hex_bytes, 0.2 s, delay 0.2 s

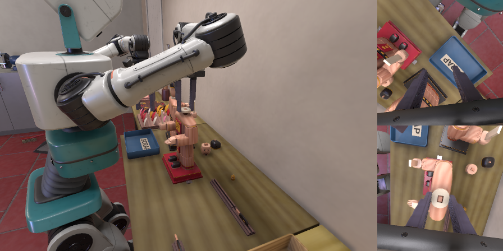R -9 245 713, 0 100 0, 94 0 34, 39. L -185 281 817, 0 100 0, -96 0 27, 57. Base. Camera 518, 1 41 91, 100 -1 0

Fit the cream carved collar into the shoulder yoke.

7FF8018238008008007FF8008008008008008008E7800800800
